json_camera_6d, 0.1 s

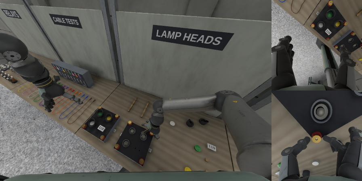R 121 319 684, 0 69 73, -55 -61 58, 35, tips 0 -27 144, 23 87 140, 0 25 146, -23 89 139. L -384 75 494, 0 69 72, 98 -14 13, 126, tips 0 76 145, 23 -74 147, 0 -74 147, -23 -74 147. Base. Camera 800, 0 -69 -73
{"right": {"position": [0.121, 0.319, 0.684], "rotation": [-0.838, 0.394, -0.377, -0.546, -0.609, 0.576], "gripper": 0.035, "thumb": [0.000, -0.027, 0.144], "index": [0.023, 0.087, 0.140], "middle": [0.000, 0.025, 0.146], "ring": [-0.023, 0.089, 0.139]}, "left": {"position": [-0.384, 0.075, 0.494], "rotation": [-0.184, -0.709, 0.681, 0.983, -0.135, 0.125], "gripper": 0.126, "thumb": [0.000, 0.076, 0.145], "index": [0.023, -0.074, 0.147], "middle": [0.000, -0.074, 0.147], "ring": [-0.023, -0.074, 0.147]}, "base": [0.000, 0.000, 0.000]}

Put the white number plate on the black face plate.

{"right": {"position": [0.121, 0.310, 0.675], "rotation": [-0.837, 0.396, -0.377, -0.547, -0.608, 0.576], "gripper": 0.037, "thumb": [0.000, -0.028, 0.145], "index": [0.023, 0.099, 0.132], "middle": [0.000, 0.027, 0.147], "ring": [-0.023, 0.100, 0.131]}, "left": {"position": [-0.384, 0.074, 0.494], "rotation": [-0.184, -0.709, 0.681, 0.983, -0.135, 0.125], "gripper": 0.126, "thumb": [0.000, 0.076, 0.145], "index": [0.023, -0.074, 0.147], "middle": [0.000, -0.074, 0.147], "ring": [-0.023, -0.074, 0.147]}, "base": [0.000, 0.000, 0.000]}
